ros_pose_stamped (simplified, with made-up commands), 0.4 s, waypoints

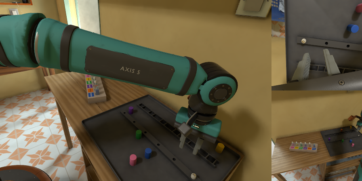R 640 -498 894, 0 1 -100, -27 96 1, 31. Camera 289 -605 1278, 60 61 -51, 73 -68 5
pose: {position: {x: 0.6401, y: -0.4984, z: 0.8936}, orientation: {x: -0.136, y: 0.991, z: 0.004, w: 0.002}}
gripper: {position: 0.0310}

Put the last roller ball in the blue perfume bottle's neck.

pose: {position: {x: 0.6379, y: -0.5426, z: 0.8291}, orientation: {x: -0.136, y: 0.991, z: 0.000, w: 0.000}}
